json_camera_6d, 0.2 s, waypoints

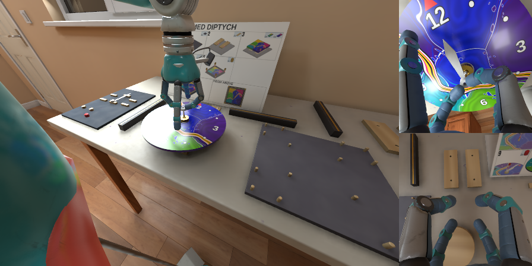R 501 -24 128, 32 26 91, 36 86 -37, 40, tips 0 -27 123, 27 0 123, 0 27 123, -27 0 123. L -42 -64 348, -1 78 62, 100 6 -6, 8, tips 0 10 112, 81 0 120, 0 -11 112, -77 0 122. Base. Head 42 39. Camera 1107, 0 -78 -63
{"right": {"position": [0.501, -0.024, 0.128], "rotation": [0.879, -0.442, -0.179, 0.357, 0.859, -0.367], "gripper": 0.040, "thumb": [0.000, -0.027, 0.123], "index": [0.027, 0.000, 0.123], "middle": [0.000, 0.027, 0.123], "ring": [-0.027, 0.000, 0.123]}, "left": {"position": [-0.042, -0.064, 0.348], "rotation": [0.081, -0.622, 0.778, 0.997, 0.056, -0.059], "gripper": 0.008, "thumb": [0.000, 0.010, 0.112], "index": [0.081, 0.000, 0.120], "middle": [0.000, -0.011, 0.112], "ring": [-0.077, 0.000, 0.122]}, "base": [0.000, 0.000, 0.000], "head": [0.732, 0.680]}

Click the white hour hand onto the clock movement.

{"right": {"position": [0.501, -0.024, 0.127], "rotation": [0.879, -0.442, -0.179, 0.357, 0.859, -0.367], "gripper": 0.040, "thumb": [0.000, -0.026, 0.123], "index": [0.027, 0.000, 0.123], "middle": [0.000, 0.027, 0.123], "ring": [-0.027, 0.000, 0.123]}, "left": {"position": [-0.040, -0.062, 0.349], "rotation": [0.082, -0.622, 0.778, 0.997, 0.056, -0.060], "gripper": 0.000, "thumb": [0.000, 0.002, 0.106], "index": [0.081, 0.000, 0.120], "middle": [0.000, 0.000, 0.103], "ring": [-0.078, 0.000, 0.121]}, "base": [0.000, 0.000, 0.000], "head": [0.730, 0.680]}
